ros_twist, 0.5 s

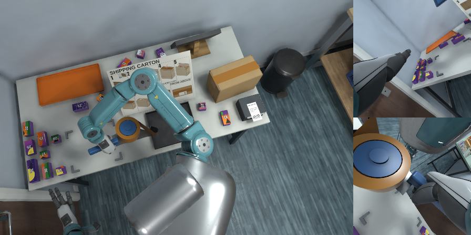R 439 -156 1037, 33 -23 -91, -72 57 -40, 0, tips 15 64 103, 21 40 73, 5 35 68. L 492 157 994, 35 -20 -91, -80 45 -40, 30, tips 55 -104 74, 26 -143 97, 4 -154 102. Base. Camera 50 -32 2226, 11 -27 -96, -94 -35 -1

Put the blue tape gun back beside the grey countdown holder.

right_twist: {linear: {x: 0.000, y: 0.000, z: 0.000}, angular: {x: 0.00, y: 0.00, z: 0.00}}
right_gripper: {position: 0.000}
right_thumb: {thumb_x: 0.000, thumb_y: 0.000, thumb_z: 0.000}
right_index: {index_x: 0.000, index_y: 0.000, index_z: 0.000}
right_middle: {middle_x: 0.000, middle_y: 0.000, middle_z: 0.000}
left_twist: {linear: {x: 0.000, y: 0.000, z: 0.000}, angular: {x: 0.00, y: 0.00, z: 0.00}}
left_gripper: {position: 0.030}
left_thumb: {thumb_x: 0.000, thumb_y: 0.000, thumb_z: 0.000}
left_index: {index_x: 0.000, index_y: 0.000, index_z: 0.000}
left_middle: {middle_x: 0.000, middle_y: 0.000, middle_z: 0.000}
cmd_vel: {linear: {x: 0.047, y: 0.059}, angular: {z: 0.104}}
